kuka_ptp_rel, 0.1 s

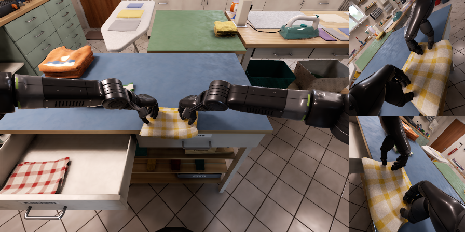R joints 85 33 -99 96 59 -45 39, 530 -51 878, 1 1 -100, 80 60 2, 20, tips 15 29 124, 21 64 125, 4 64 125, -13 65 122, -27 67 109. L joints 100 35 -120 96 70 -30 36, 535 98 879, 2 -1 -100, -77 64 -2, 20, tips 15 -29 125, 21 -64 125, 4 -65 125, -12 -65 121, -27 -67 109. Torso joints 297. Base. Head 0 46. Camera 91 0 1386, 67 0 -74, 0 -100 0

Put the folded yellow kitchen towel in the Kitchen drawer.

R: GRIP(21.5)
L: GRIP(22.6)
